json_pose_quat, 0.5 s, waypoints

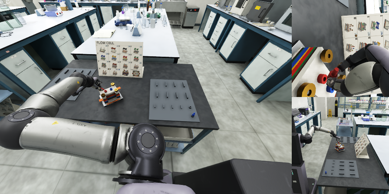R 394 -549 126, -38 -18 -91, 44 -90 -1, 3, tips 13 28 104, 13 49 106, 5 38 53, -8 36 47. Base. Head -86 49. Camera 57 -80 600, 5 -66 -75, -100 -7 0
{"arm": {"position": [0.394, -0.549, 0.126], "rotation": [0.044, 0.952, 0.221, -0.209], "gripper": 0.003, "thumb": [0.013, 0.028, 0.104], "index": [0.013, 0.049, 0.106], "middle": [0.005, 0.038, 0.053], "ring": [-0.008, 0.036, 0.047]}, "base": [0.000, 0.000, 0.000], "head": [-1.499, 0.852]}

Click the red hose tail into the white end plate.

{"arm": {"position": [0.384, -0.556, 0.129], "rotation": [-0.007, 0.974, 0.228, 0.000], "gripper": 0.000, "thumb": [0.014, 0.040, 0.100], "index": [0.015, 0.038, 0.102], "ring": [-0.008, 0.035, 0.048]}, "head": [-1.498, 0.851]}
